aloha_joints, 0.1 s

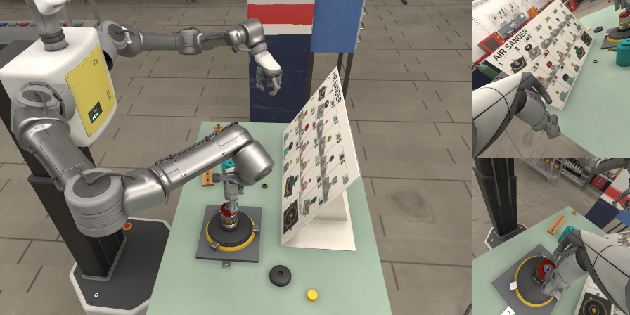R joints 72 62 -68 97 119 -82 -59, 579 -247 134, -14 -20 -97, -34 93 -15, 15, tips 16 30 122, 18 73 123, 7 48 72, -11 45 64. L joints 38 58 -23 112 72 -75 11, 644 290 171, -4 -6 -100, -81 59 0, 14, tips 16 -29 122, 18 -72 124, 7 -47 80, -11 -43 72. Torso joints 778. Base. Camera 729 -917 910, -13 74 -66, 99 14 -4
[0.658, 1.015, -0.398, 1.963, 1.250, -1.316, 0.188, 0.14, 0.016, -0.029, 0.122, 0.018, -0.072, 0.124, 0.007, -0.047, 0.080, -0.011, -0.043, 0.072, 1.255, 1.074, -1.190, 1.691, 2.081, -1.425, -1.029, 0.14, 0.016, 0.030, 0.122, 0.018, 0.073, 0.123, 0.007, 0.048, 0.072, -0.011, 0.045, 0.064, 0.778, 0.000, 0.000, 0.000]

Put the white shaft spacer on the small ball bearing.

[0.649, 0.976, -0.419, 1.885, 1.135, -1.279, 0.284, 0.13, 0.016, -0.030, 0.122, 0.018, -0.072, 0.124, 0.007, -0.047, 0.080, -0.011, -0.043, 0.072, 1.289, 1.085, -1.156, 1.656, 2.117, -1.467, -1.020, 0.16, 0.016, 0.028, 0.122, 0.017, 0.075, 0.123, 0.007, 0.047, 0.078, -0.011, 0.044, 0.070, 0.778, 0.000, 0.000, 0.000]
